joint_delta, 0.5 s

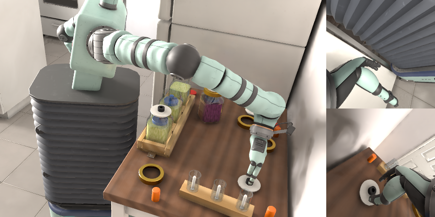R joints 104 72 -122 67 -120 100 -82, 529 -549 864, -1 0 -100, -44 -90 0, 29, tips 13 11 105, 13 68 106, 6 37 62. L joints -44 24 -6 97 96 -40 -96, 53 285 513, 0 0 -100, -65 76 0, 81, tips 13 10 103, 18 -89 104, 3 -89 105. Torso joints 181. Base. Camera 183 -1212 1521, 9 83 -55, 100 -5 8

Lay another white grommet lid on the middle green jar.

R481495507501501480520493t500505500i500495500m500500500 L500500500500500500501500 B500500500
